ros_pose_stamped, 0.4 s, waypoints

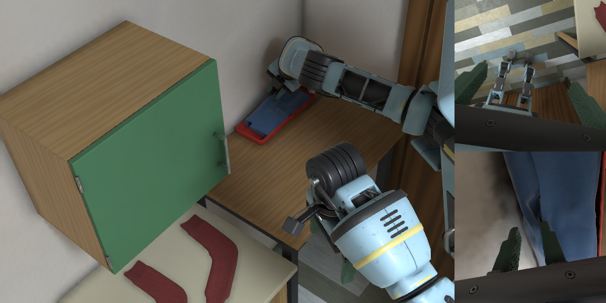R 182 -891 77, 21 -41 -89, -44 77 -46, 27. L 431 -31 414, -1 0 -100, 0 -100 0, 110. Base. Camera 747 514 1266, -19 -70 -69, -94 34 -8
right_pose: {position: {x: 0.1822, y: -0.8912, z: 0.0771}, orientation: {x: -0.246, y: 0.939, z: -0.233, w: 0.052}}
right_gripper: {position: 0.0270}
left_pose: {position: {x: 0.4306, y: -0.0310, z: 0.4136}, orientation: {x: 1.000, y: 0.001, z: -0.003, w: 0.001}}
left_gripper: {position: 0.1100}
base: {forward: 0.0000, left: 0.0000, turn_left: 0.000}

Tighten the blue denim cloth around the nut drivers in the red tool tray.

right_pose: {position: {x: 0.1845, y: -0.8966, z: 0.0649}, orientation: {x: -0.246, y: 0.939, z: -0.233, w: 0.052}}
left_pose: {position: {x: 0.4306, y: -0.0309, z: 0.4136}, orientation: {x: 1.000, y: 0.001, z: -0.003, w: 0.001}}
base: {forward: -0.0002, left: 0.0001, turn_left: 0.000}
